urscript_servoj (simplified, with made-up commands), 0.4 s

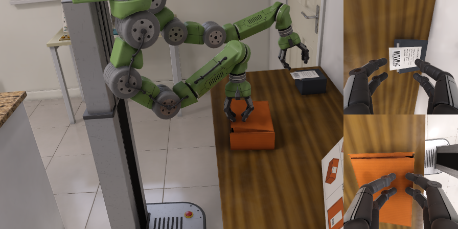R joints -26 -25 60 82 111 158 -39, 391 -50 111, 0 -1 -100, -100 8 0, 20, tips 18 -17 147, 18 18 146, -18 18 147, -18 -17 146. L joints 16 27 36 42 151 105 -47, 691 349 141, 32 1 -95, 95 3 32, 59, tips 18 38 146, 18 -38 147, -18 -38 147, -18 38 147. Torso joints 743. Base. Camera 277 -1321 849, -9 87 -49, 99 5 -11
right: servoj([-0.4510, -0.4451, 1.0440, 1.4348, 1.9335, 2.7556, -0.6744])
right: rq_move(215)
right: set_thumb([0.018, -0.017, 0.147])
right: set_index([0.018, 0.018, 0.146])
right: set_middle([-0.018, 0.018, 0.147])
right: set_ring([-0.018, -0.017, 0.146])
left: servoj([0.2732, 0.4789, 0.6201, 0.7357, 2.6441, 1.8293, -0.8137])
left: rq_move(135)
left: set_thumb([0.018, 0.038, 0.146])
left: set_index([0.018, -0.038, 0.147])
left: set_middle([-0.018, -0.038, 0.147])
left: set_ring([-0.018, 0.038, 0.147])
set_torso([0.743])
set_base([0.000, 0.000, 0.0000])

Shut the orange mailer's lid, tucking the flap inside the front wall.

right: servoj([-0.4654, -0.3669, 0.8754, 1.4946, 2.0273, 2.6563, -0.5700])
right: rq_move(214)
right: set_thumb([0.018, -0.018, 0.147])
right: set_index([0.018, 0.018, 0.147])
right: set_ring([-0.018, -0.018, 0.147])
left: servoj([0.2738, 0.4801, 0.6191, 0.7345, 2.6454, 1.8289, -0.8140])
left: rq_move(134)
left: set_thumb([0.019, 0.038, 0.146])
left: set_middle([-0.018, -0.039, 0.147])
left: set_ring([-0.018, 0.037, 0.147])
set_base([0.000, 0.000, 0.0001])
